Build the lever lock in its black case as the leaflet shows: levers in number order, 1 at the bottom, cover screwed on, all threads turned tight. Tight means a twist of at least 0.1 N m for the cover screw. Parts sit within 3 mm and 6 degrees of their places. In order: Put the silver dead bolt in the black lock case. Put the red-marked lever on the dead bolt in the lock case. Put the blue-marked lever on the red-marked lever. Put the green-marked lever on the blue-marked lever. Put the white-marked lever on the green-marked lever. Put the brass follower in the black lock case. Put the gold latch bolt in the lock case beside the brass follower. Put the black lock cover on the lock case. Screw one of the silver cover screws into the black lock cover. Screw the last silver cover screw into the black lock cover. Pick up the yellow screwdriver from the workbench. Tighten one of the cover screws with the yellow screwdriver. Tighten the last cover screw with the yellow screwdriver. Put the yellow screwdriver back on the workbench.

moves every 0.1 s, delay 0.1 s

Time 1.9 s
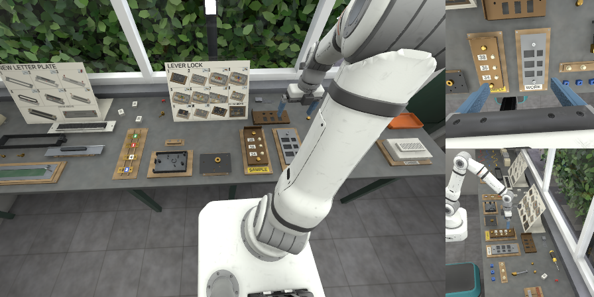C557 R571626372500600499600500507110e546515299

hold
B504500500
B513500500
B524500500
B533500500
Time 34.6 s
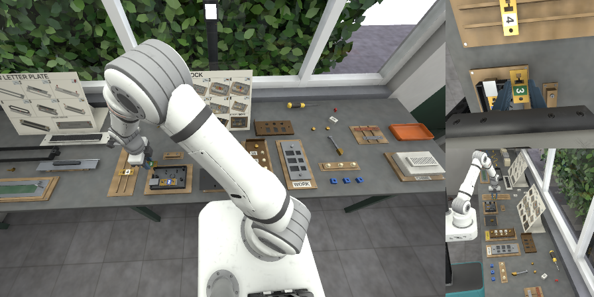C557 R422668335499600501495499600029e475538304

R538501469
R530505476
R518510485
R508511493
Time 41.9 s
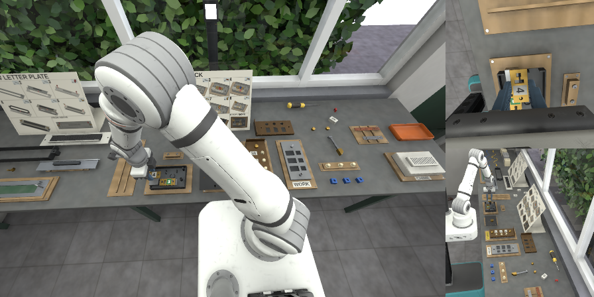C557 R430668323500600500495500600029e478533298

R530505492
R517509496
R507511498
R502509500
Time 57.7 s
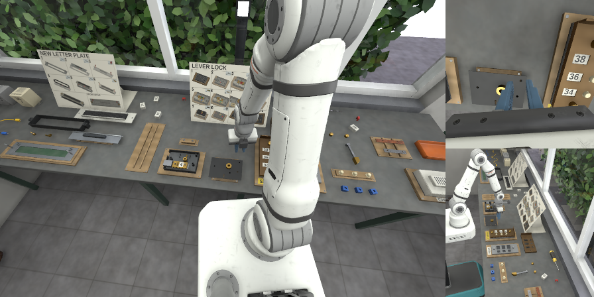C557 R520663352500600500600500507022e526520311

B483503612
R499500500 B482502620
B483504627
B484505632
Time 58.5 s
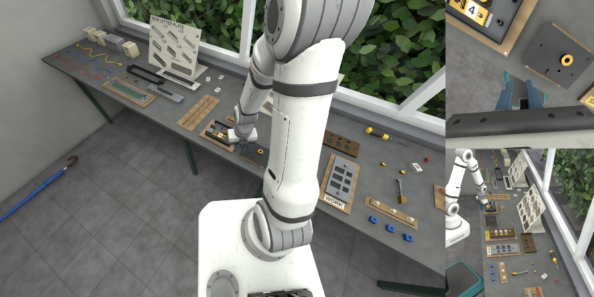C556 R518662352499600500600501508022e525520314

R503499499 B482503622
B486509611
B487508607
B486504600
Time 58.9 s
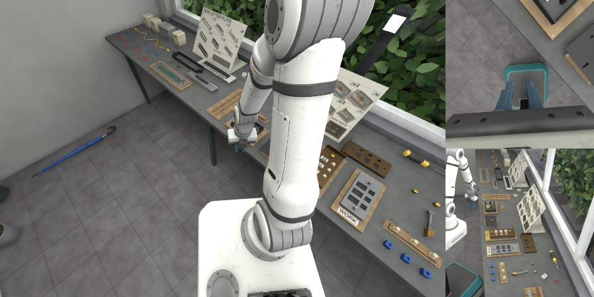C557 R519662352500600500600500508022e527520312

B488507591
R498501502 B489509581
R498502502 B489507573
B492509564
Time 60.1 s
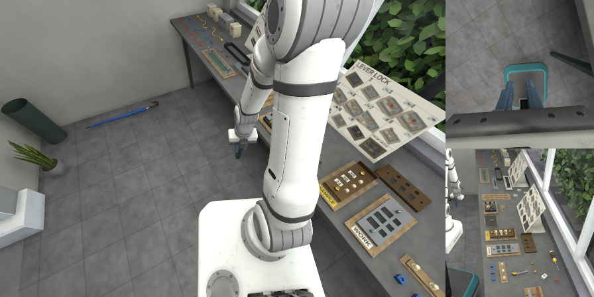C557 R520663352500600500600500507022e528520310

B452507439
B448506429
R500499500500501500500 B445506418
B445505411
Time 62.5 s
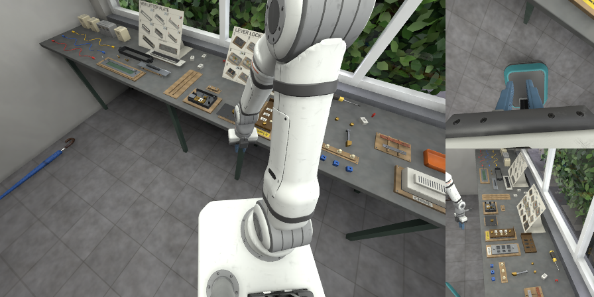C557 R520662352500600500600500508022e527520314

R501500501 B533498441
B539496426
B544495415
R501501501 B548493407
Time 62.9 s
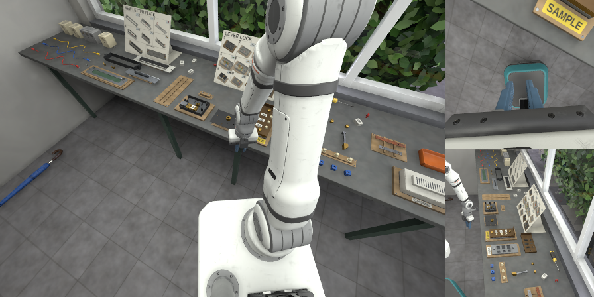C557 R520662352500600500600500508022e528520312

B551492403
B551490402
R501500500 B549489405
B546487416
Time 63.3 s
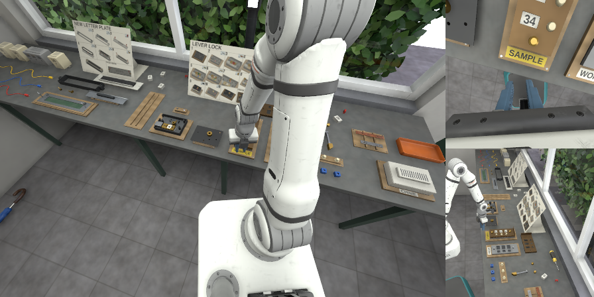C557 R520663352500600500600500508022e529520315

B543484435
B537484450
R499500499 B529483462
R499499499 B521481479
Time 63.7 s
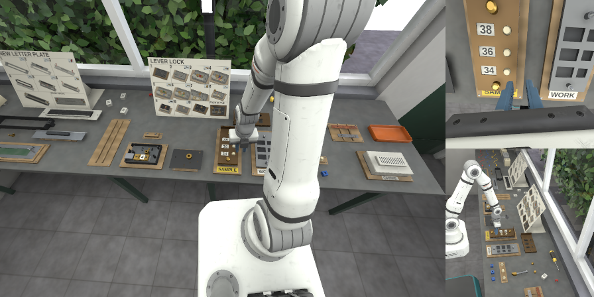C557 R520663351500600500600500508022e528520312

B512479493
R499499499
hold
hold
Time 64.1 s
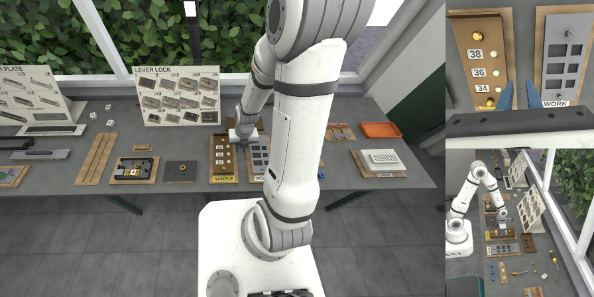C557 R520663351500600500600500507022e528520312

hold
R502500501500501500500 B500500500
R509500502500509500500
R519500505500519500500
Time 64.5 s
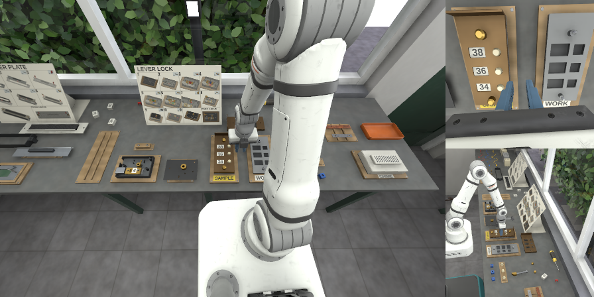C557 R520662352500600500600500507022e528520312

R532500508500533500500
R543499510500543500500
R549500512500549500500
R550500513500551500500
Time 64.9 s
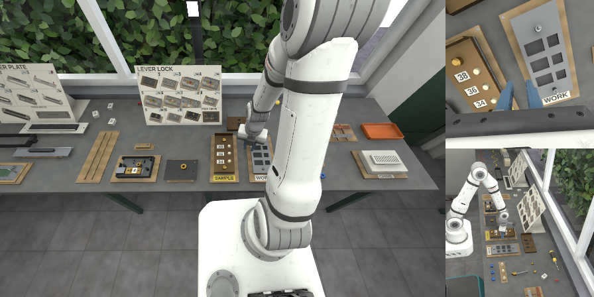C557 R532662355500600500594500465022e534520314

R550500512500551500500
R551500512500551500500
R551500512500552500500
R551499513500552499500
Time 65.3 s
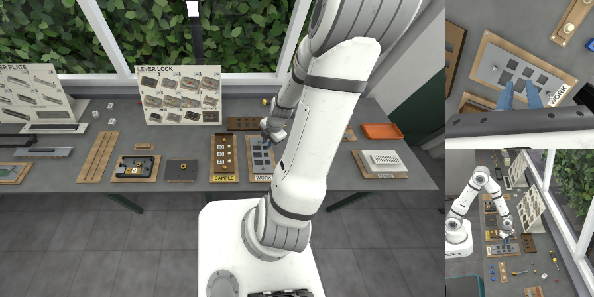C557 R555663361499600500538500407022e548523317

R551499513499552499500
R551500513500551500500
R551500512500551500500
R550500512500551499500
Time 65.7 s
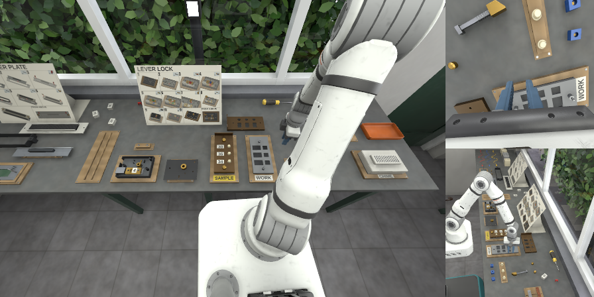C557 R576663366499600500465499406022e558526319

R550500512500552499500
R549501512500551500500
R545506511500546500500
R538512510500539499500
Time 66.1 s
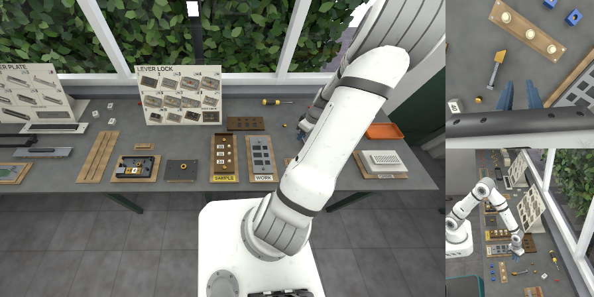C557 R597663371499600500411499454022e569532322

R524516506500526499500
R512516503500512500500
R503512500500504500500
R501508500
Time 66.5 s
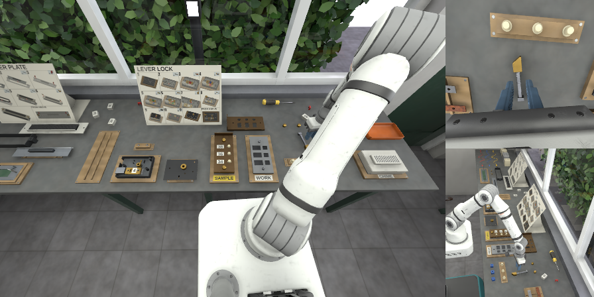C557 R606669373499600499401499484022e574537325

hold
hold
hold
R499507503
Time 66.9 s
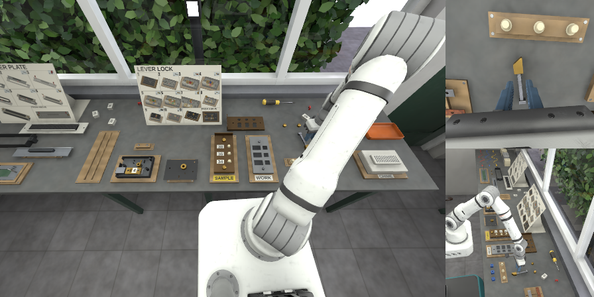C557 R606671373499600500401499485022e575538326

R499515506501499500500
R500521506
R500521504
R500519501
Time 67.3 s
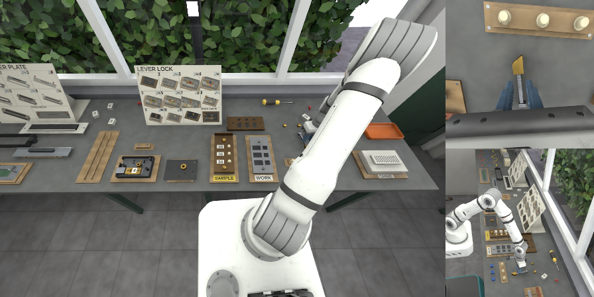C557 R606677375499600500401499484022e576541329

R500515500
R500510500
R500506500
R500503500
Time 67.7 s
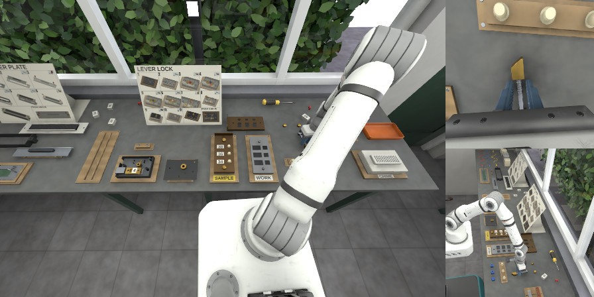C557 R606683375499600500401499484022e578546333

hold
hold
hold
R500500500500500499478
hold
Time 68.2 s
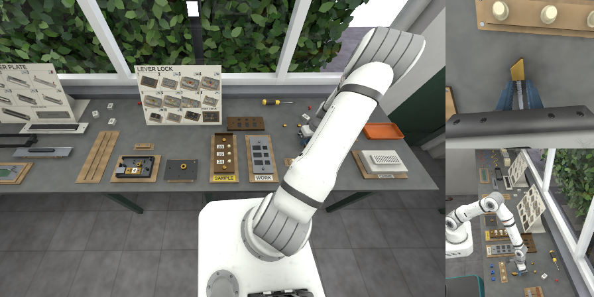C557 R606683375500600500401500484022e578546333

R500499500500500500500
hold
hold
hold
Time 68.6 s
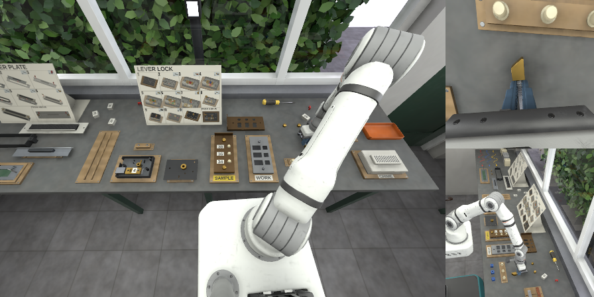C557 R606683375500600500401500484007e578546333

R500495500
R500486500
R499475499
R498464499
R488463498500493500500
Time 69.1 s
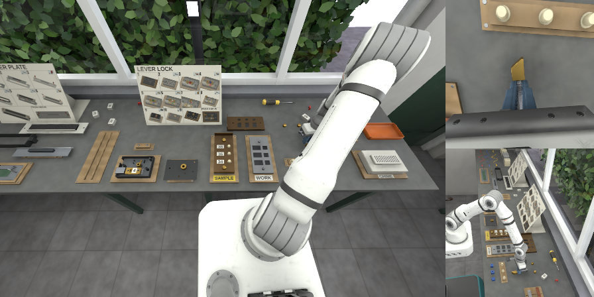C557 R606676375500600501401500484007e575540329

R470471496500482500500
R455484494499473500500
R447494494499468500500
R445499493500467500500
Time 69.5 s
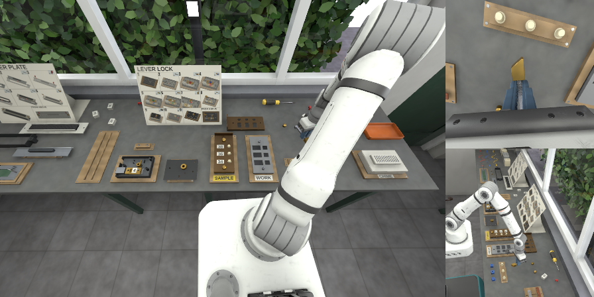C557 R595666374500600500407500463007e567533325

R444500492500467500500
R444499492500467501500
R445499493500467501500
R445500493500467500500
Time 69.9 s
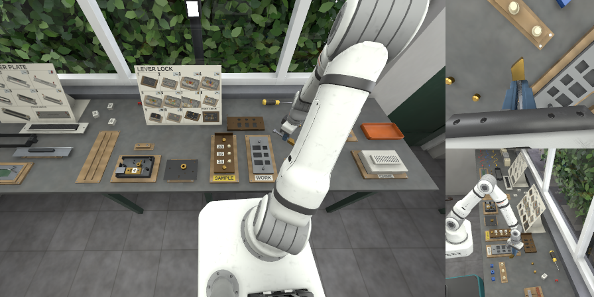C557 R569666370500600500440500420007e552527324

R444500493499466500500
R444499493499466500500
R445499493500467501500
R445500492500467501500
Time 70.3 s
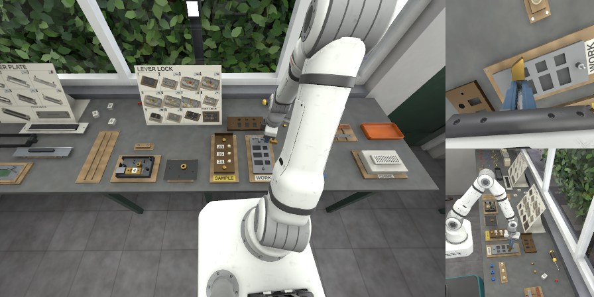C557 R549666368501600500478500402007e543526323

R445500493500467501500
R444499493500467500500
R444499493500467500500
R444499493500467501500
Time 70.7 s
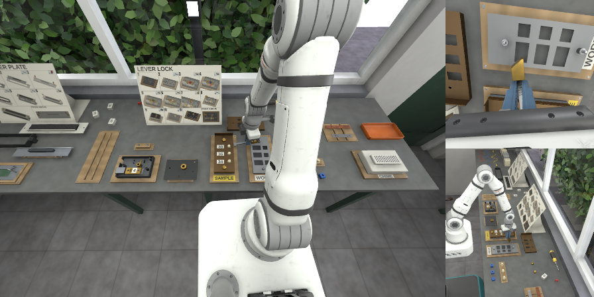C557 R526666364500600500526500403007e530525321

R445500493500467501500
R445500493500467501500
R444499493500467500500
R444499493500467500500
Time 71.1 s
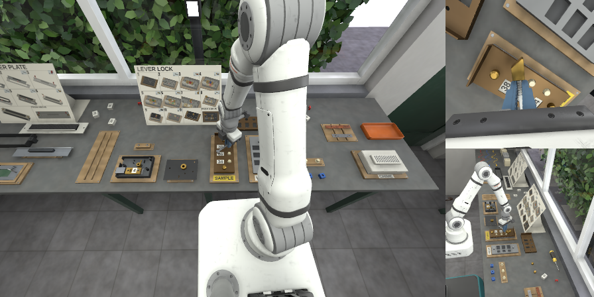C557 R504666361500600500568500426007e518525320

R444499493500466500500
R444499493500466501500
R444499494500467501500
R444500493499467500500
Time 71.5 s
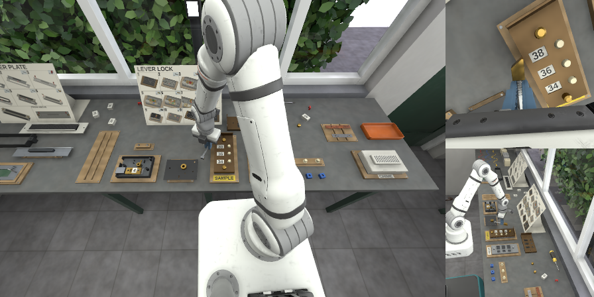C557 R481666358500600500594500467007e506527317

R444500493499467500500
R444499493500467501500
R445499493500467501500
R445499493500467501500
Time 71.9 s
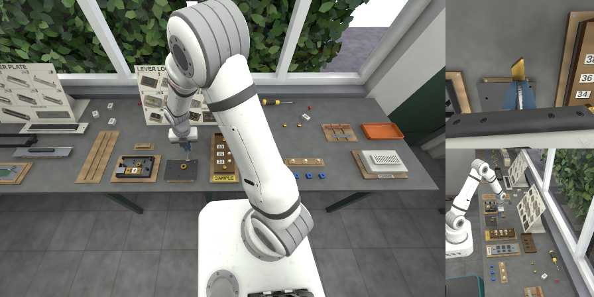C557 R458666355500600500599500514007e494531315

R444500493500467500500
R445499493500467500500
R445499492500467500500
R445499492500467501500
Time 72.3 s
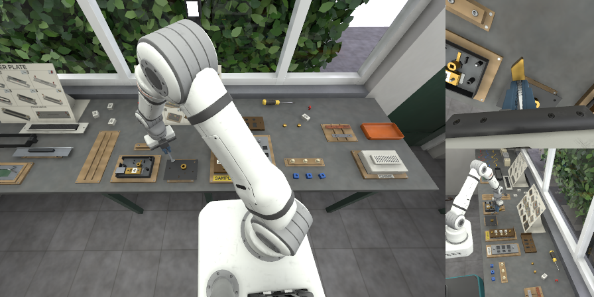C557 R432666352501600500578500563007e479539312

R445499493500467501500
R445499493500467501500
R445499493501467501500
R448500492501468501500
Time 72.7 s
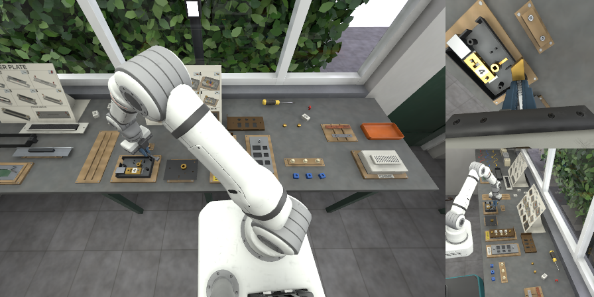C557 R409666348500600499540500592007e468549310

R453502493500471500500
R464506495500478500500
R478510498500487501500
R490511499500494501500
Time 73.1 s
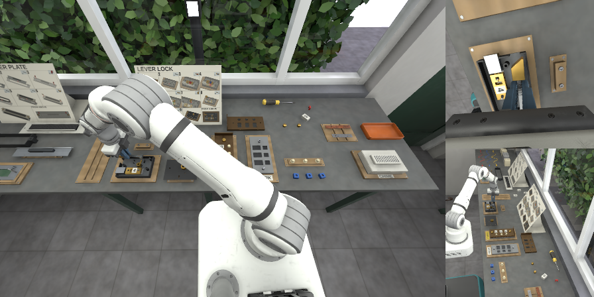C557 R391668346501600500503500600007e460559309

R497508500
R500505500500499500500
R501502500
hold
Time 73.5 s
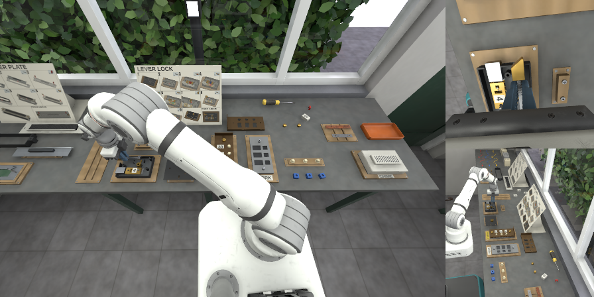C557 R390671346500600500500500600007e458560310

hold
hold
R501502499501500498500
R501505499501500497500
R501507500
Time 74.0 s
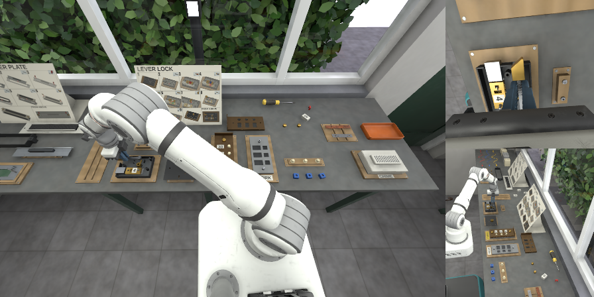C557 R390672346502600500500500600007e457562309

R500507501
R501508500
R500510500
R500510500
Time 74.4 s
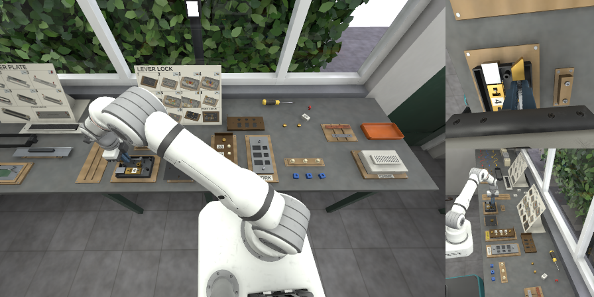C557 R390675346503600500500500600007e457563310

R500509500
R500507500
R500506500
hold
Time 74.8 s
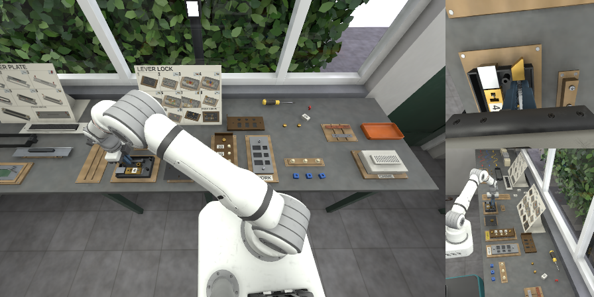C557 R390679346503600500500500600007e456566310

hold
hold
R500500500500500500510
R500500500500500500508
hold
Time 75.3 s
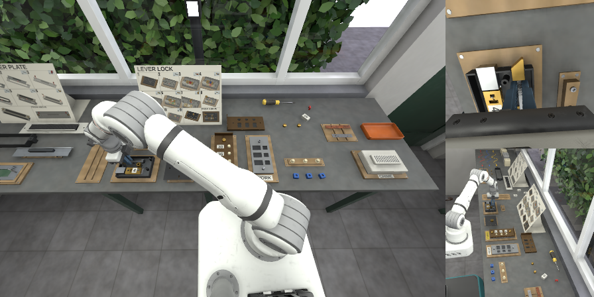C557 R390680346502600500500500600007e455566311

hold
R500498500
R500491499
R500482499500500500526
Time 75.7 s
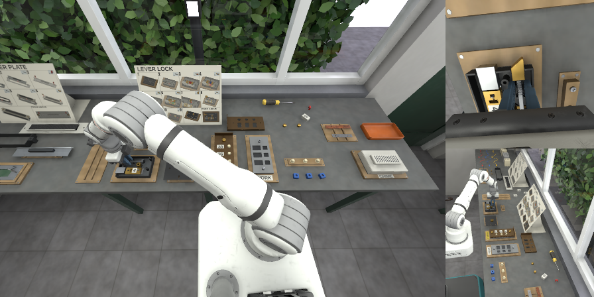C557 R390679346503600500500500600015e455566311

R501472500
R504467500500503500500
R520474498500514500500
R539484495500526500500
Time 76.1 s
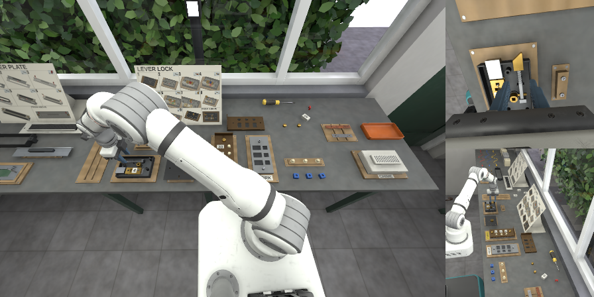C557 R393667346502600500508499600041e460557309

R551493495500534500500
R553497494500537501500
R554500494500537501500
R554500494500537500500
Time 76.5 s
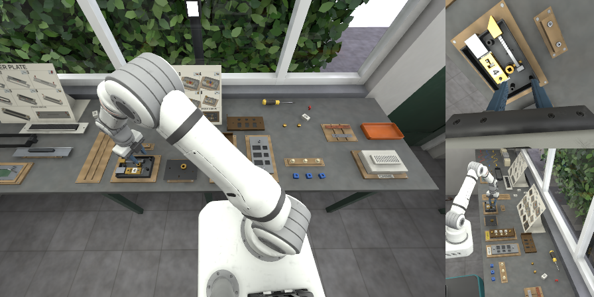C557 R412666343501600500550499587041e469546308

R554500495500537500500
R553500495500537500500
R554500494500537500500
R553500494500536500500
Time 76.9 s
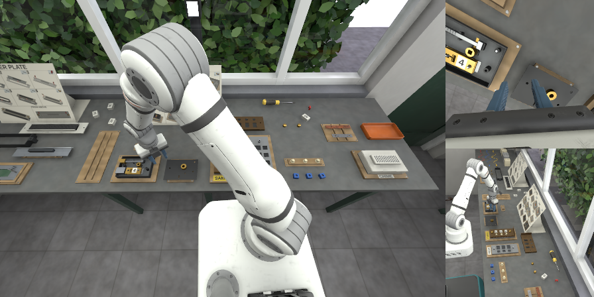C557 R434666341500600500587500549041e480535307

R548501495500533500500
R541503496500529500500
R528508497500520500500
R515511498500510500500
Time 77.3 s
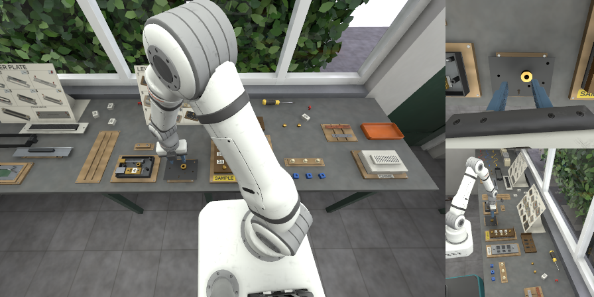C557 R453666339500600500600500506041e490529307

R505511500500504500500
R502507500
R501504500
hold
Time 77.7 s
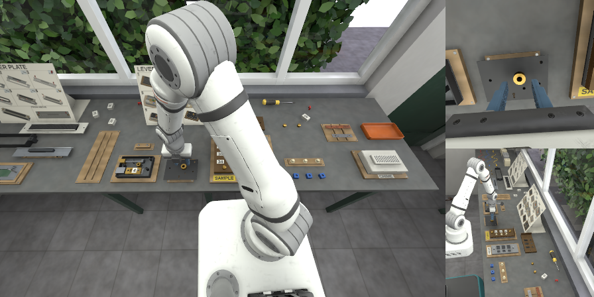C557 R456670339500600500600500500041e490530309

hold
hold
R499507499
R499515499500500499500
R499519499
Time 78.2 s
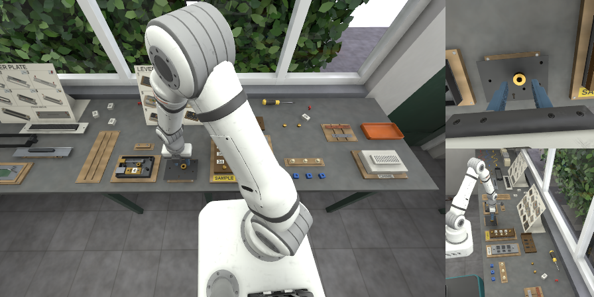C557 R455672339500600500600500501041e488532311

R500517500
R500512500
R500508500
hold
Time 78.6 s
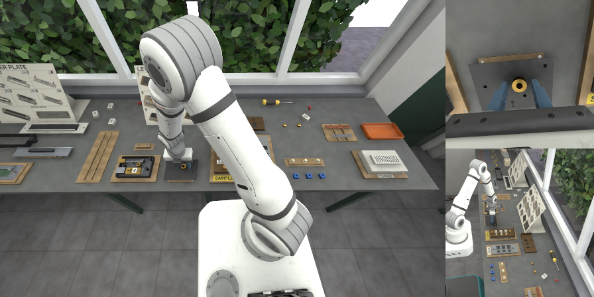C557 R455678339501600500600499500041e485535313

hold
hold
R500500500500500500460
hold
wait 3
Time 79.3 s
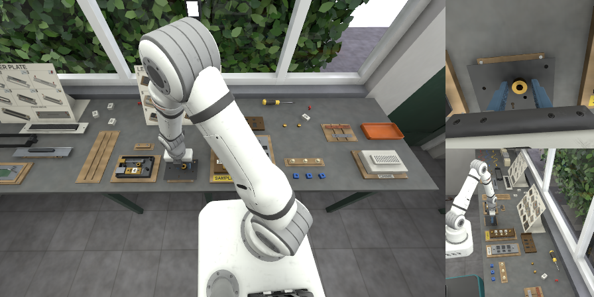C557 R455679339501600500600499501041e484536313

hold
hold
hold
R500495500
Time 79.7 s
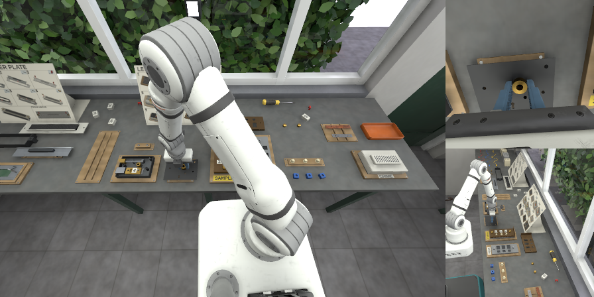C557 R455679339501600500600499501026e484536313

R500488500
R499477500
R498468499
R486469500
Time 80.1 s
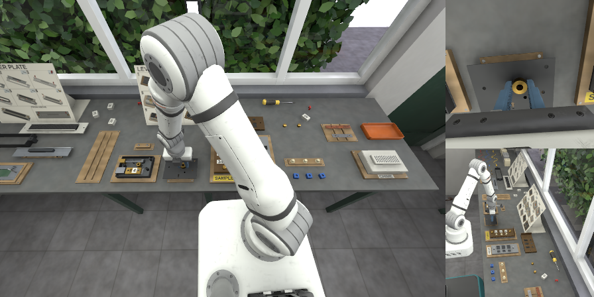C557 R455673339501600500600499501026e489531309

R468480501
R453492503
R448498502
R448498502
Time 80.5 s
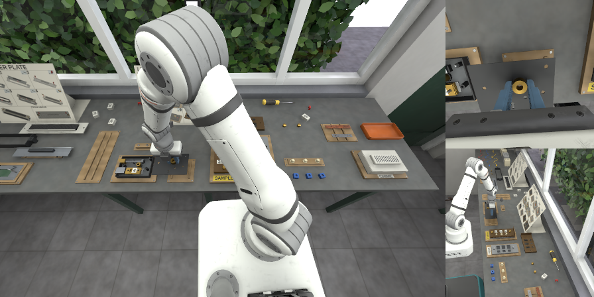C557 R444666339501600500600499500026e486531307

R448498502
R448499503
R448499502500500501500
R452500502
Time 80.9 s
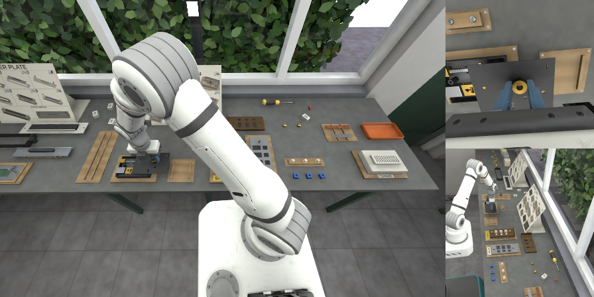C557 R422666340501600500600499500026e475539306

R458502502
R469505501
R482508501
R493509500500500501500
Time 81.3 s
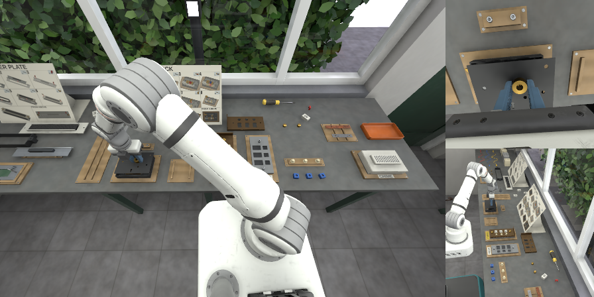C557 R405668341501600500600499500026e466548307

R498508500
R500504500
hold
hold
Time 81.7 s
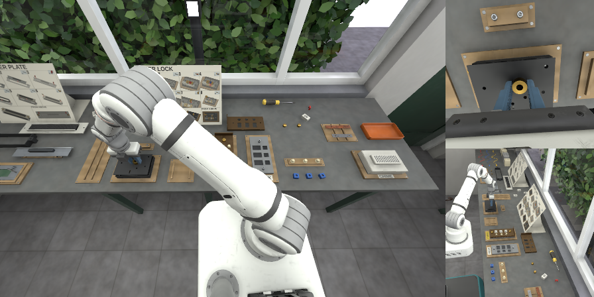C557 R403671341500600500600500500026e464551307

hold
hold
R501502499499500500500
R501505499
R501506499
